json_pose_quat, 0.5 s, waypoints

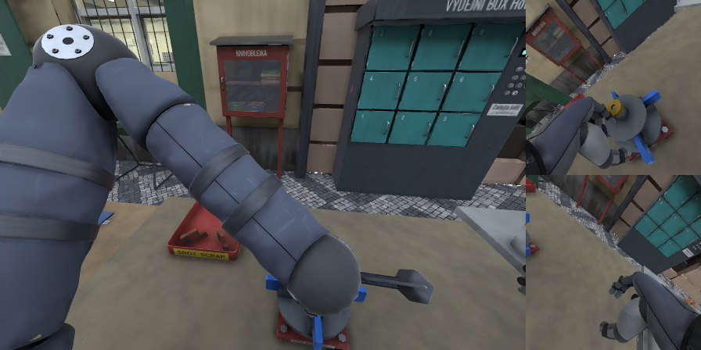R 449 -331 1012, 0 0 -100, 99 17 0, 52, tips 15 13 124, 24 80 126, 7 80 125, -10 40 66, -21 39 59. L 381 25 969, 0 0 -100, -99 -17 0, 31, tips 15 -11 124, 15 -72 125, 6 -43 74, -10 -40 66, -22 -39 60. Base. Camera 133 31 1343, 82 30 -48, 34 -94 0
{"right": {"position": [0.449, -0.331, 1.012], "rotation": [0.002, 0.644, 0.765, -0.001], "gripper": 0.052, "thumb": [0.015, 0.013, 0.124], "index": [0.024, 0.080, 0.126], "middle": [0.007, 0.080, 0.125], "ring": [-0.010, 0.040, 0.066], "little": [-0.021, 0.039, 0.059]}, "left": {"position": [0.381, 0.025, 0.969], "rotation": [0.000, 0.766, -0.643, 0.002], "gripper": 0.031, "thumb": [0.015, -0.011, 0.124], "index": [0.015, -0.072, 0.125], "middle": [0.006, -0.043, 0.074], "ring": [-0.010, -0.040, 0.066], "little": [-0.022, -0.039, 0.060]}, "base": [0.000, 0.000, 0.000]}

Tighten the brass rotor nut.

{"right": {"position": [0.450, -0.331, 1.011], "rotation": [0.001, 0.644, 0.765, -0.002], "index": [0.024, 0.080, 0.125], "middle": [0.006, 0.081, 0.125], "ring": [-0.010, 0.041, 0.066], "little": [-0.022, 0.039, 0.059]}, "left": {"position": [0.421, 0.032, 0.967], "rotation": [0.001, 0.767, -0.642, 0.001], "gripper": 0.037, "index": [0.015, -0.084, 0.125], "middle": [0.006, -0.044, 0.073], "little": [-0.021, -0.039, 0.059]}}
